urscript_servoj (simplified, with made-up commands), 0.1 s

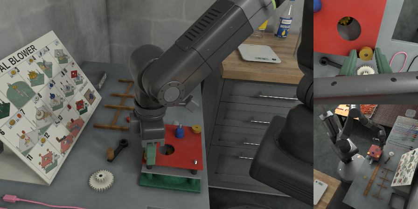R joints -54 37 95 0 47 -168, 378 329 101, 0 0 -100, -68 74 0, 35. Torso joints 472. Base. Camera 145 662 514, 46 -70 -55, -82 -57 3
servoj([-0.9438, 0.6491, 1.6664, -0.0008, 0.8228, -2.9399])
rq_move(174)
set_torso([0.472])
set_base([0.000, 0.000, 0.0000])

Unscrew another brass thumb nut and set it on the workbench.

servoj([-0.9454, 0.6489, 1.6652, -0.0012, 0.8254, -2.8248])
set_base([0.000, 0.000, -0.0001])
